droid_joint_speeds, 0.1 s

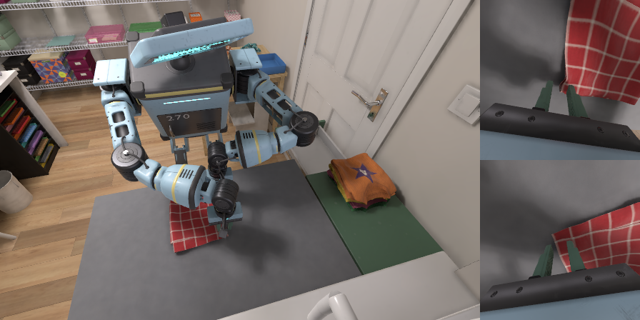R joints 107 -6 -91 59 -101 88 65, 541 59 802, -3 -6 -100, 0 -100 6, 28. L joints 111 27 -102 120 72 -76 95, 389 57 801, 6 -8 -99, -1 -100 8, 28. Torso joints 382. Base. Camera 920 33 1553, -67 15 -73, 22 98 0

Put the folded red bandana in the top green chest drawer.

[0.08, 0.20, 0.13, 0.29, 0.07, 0.00, 0.04, 0.70, 0.14, -0.09, 0.09, -0.01, 0.23, -0.22, 0.03, 0.71, 0.000, 0.000, 0.000, 0.00]
